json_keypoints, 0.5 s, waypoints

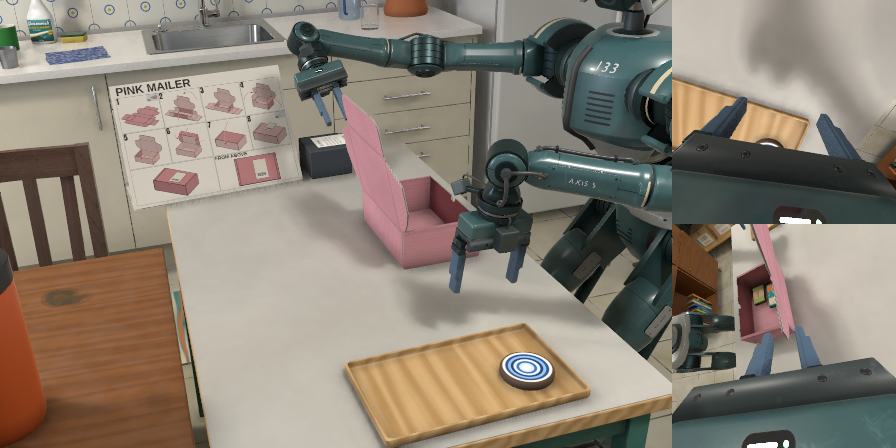R 600 -206 1021, -16 70 -69, 98 1 -21, 31. L 508 347 895, 9 -9 -99, -99 -11 -8, 98. Base. Camera 1000 1309 1515, -22 -87 -43, -96 27 -4
{"right": {"points": [619.3, -290.5, 1103.8, 575.2, -206.3, 1026.1, 625.0, -205.8, 1015.3]}, "left": {"points": [497.5, 357.8, 1014.0, 449.5, 340.7, 890.3, 566.4, 353.5, 899.5]}, "base": [0.0, 0.0, 0.000]}

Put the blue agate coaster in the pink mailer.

{"right": {"points": [619.4, -290.5, 1103.7, 575.3, -206.3, 1026.1, 625.1, -205.8, 1015.2]}, "left": {"points": [505.4, 475.2, 994.2, 454.2, 502.0, 873.6, 557.6, 445.1, 874.9]}, "base": [0.0, -0.1, 0.000]}
